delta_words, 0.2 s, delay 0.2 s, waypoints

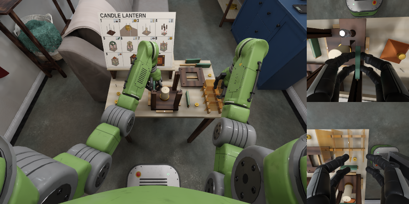R 344 575 395, 0 100 0, 2 0 -100, 40, tips 19 -28 147, 18 28 147, -18 28 147, -18 -28 147. L 3 634 464, 10 99 -1, -99 10 3, 7, tips 18 11 146, 18 -11 147, -18 -11 146, -18 12 145. Base. Camera 1560, 0 87 50, 100 0 0

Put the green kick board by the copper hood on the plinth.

R left 1 away 1 tipaway 0 close 1i500500500m500500500r500500500 L left 4 down 59 tipright 12 close 7t500490496i500516493m500514494r500486494 B501500500
